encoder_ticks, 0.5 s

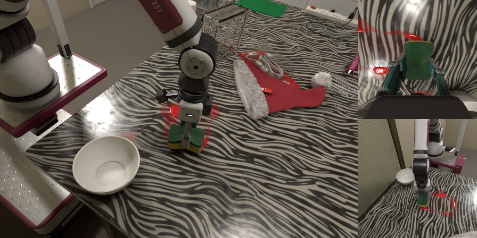R joints -9 33 8 109 -7 38 -3, 813 127 45, 1 0 -100, 40 -92 0, 48. Torso joints 281. Camera 968 -234 547, -30 59 -75, 84 53 8
1950,2420,2139,3285,1971,2484,2014,48,281

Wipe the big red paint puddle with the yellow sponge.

1942,2425,2133,3324,1966,2440,2024,46,281
